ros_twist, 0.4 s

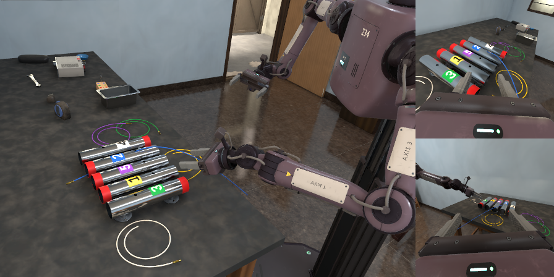R 348 -347 1019, 53 85 -7, 84 -51 15, 110. L 551 37 931, 80 -43 -42, -45 -89 6, 61. Camera 567 866 1529, -7 -85 -53, -99 1 11

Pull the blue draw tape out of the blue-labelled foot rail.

right_twist: {linear: {x: 0.000, y: -0.001, z: 0.000}, angular: {x: 0.00, y: 0.00, z: 0.00}}
right_gripper: {position: 0.110}
left_twist: {linear: {x: 0.044, y: -0.211, z: -0.031}, angular: {x: 0.26, y: 0.37, z: 0.32}}
left_gripper: {position: 0.050}
